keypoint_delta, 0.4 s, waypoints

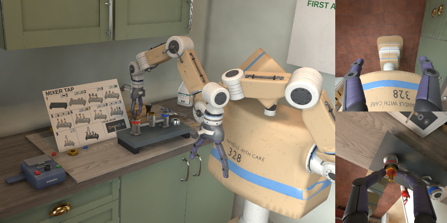R -114 687 1738, 0 100 0, 37 0 93, 19, tips 0 -18 144, 0 17 145. L 164 591 1099, 0 100 0, -66 0 75, 126, tips 0 75 146, 0 -74 147. Base. Camera 864, 2 35 93, 100 -6 0

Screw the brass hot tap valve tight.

R500500500492500530508500473t500531483i500456471 L501500500499500500499500500 B500500500
